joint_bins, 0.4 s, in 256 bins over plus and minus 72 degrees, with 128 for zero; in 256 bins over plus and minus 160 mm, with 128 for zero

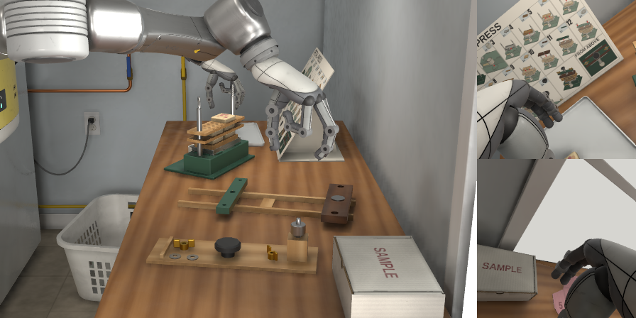R joints 90 69 -87 111 63 -81 97, 703 -295 301, 0 0 -100, 86 -51 0, 66, tips 12 10 134, 26 92 136, 7 92 135, -11 44 71. L joints 16 81 -17 68 96 -51 -20, 560 766 117, 0 -1 -100, -100 1 0, 57, tips 13 -14 134, 26 -87 135, 7 -88 135, -11 -44 71. Torso joints 732. Base. Camera 602 -1417 639, 0 95 -31, 100 0 0

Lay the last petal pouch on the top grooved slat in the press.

128 128 128 128 128 128 128 163 128 128 128 128 128 128 128 128 128 128 128 128 131 119 126 112 125 132 122 141 128 128 128 128 128 128 128 128 128 128 128 128 129 128 128 128
